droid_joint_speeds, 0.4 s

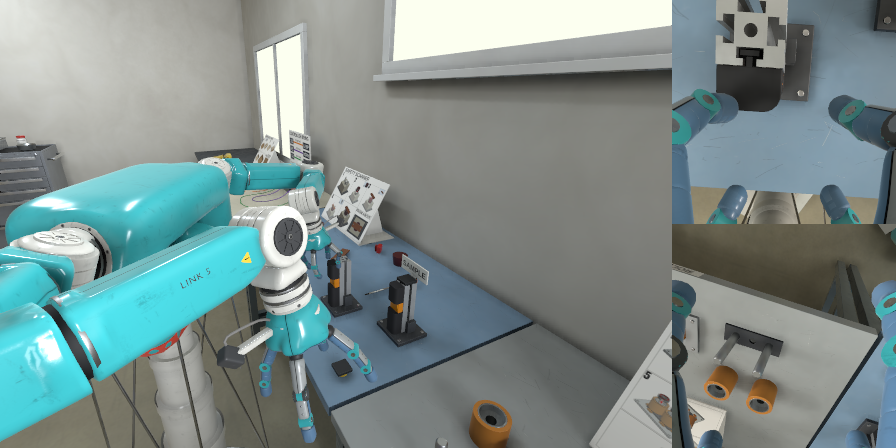R joints 75 83 -58 123 91 -88 -32, 420 -325 1090, 24 -3 -97, 1 100 -3, 126, tips 0 -73 123, 72 0 123, 0 72 123, -72 0 123. L joints 70 54 -67 130 -109 100 78, 371 202 974, 21 15 -97, 96 -21 18, 75, tips 0 44 123, 45 0 123, 0 -45 123, -44 0 123. Torso joints 481. Base. Camera 470 -660 1450, -7 93 -37, 100 7 0

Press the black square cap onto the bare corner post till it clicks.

[0.00, 0.00, 0.00, 0.01, 0.00, 0.00, 0.01, 0.00, 0.000, 0.000, 0.000, 0.000, 0.000, 0.000, 0.000, 0.000, 0.000, 0.000, 0.000, 0.000, 0.17, -0.77, -0.07, -0.85, 0.17, -0.02, 0.67, 0.41, 0.000, 0.003, 0.000, 0.008, 0.000, 0.000, 0.000, -0.007, 0.000, -0.006, 0.000, 0.000, 0.000, 0.000, 0.000, 0.000]
